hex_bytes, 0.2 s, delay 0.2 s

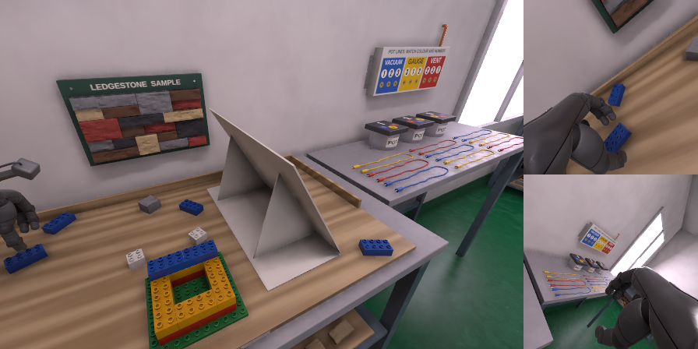R 384 67 257, 20 85 48, 33 -52 79, 50, tips 15 14 124, 24 79 125, 7 79 125, -10 40 66, -22 39 59. L -490 332 352, 0 100 1, 51 1 -86, 49, tips 15 -15 124, 24 -79 125, 6 -79 125, -10 -40 66, -21 -39 60. Base. Camera 426, 0 48 88, 100 1 0

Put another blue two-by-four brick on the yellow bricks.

8018028038008008007AA8008008008008008008008008008008008008008008007DD7B185E80B7F46C27C1800800800800800800800800800800800800800800800800800800
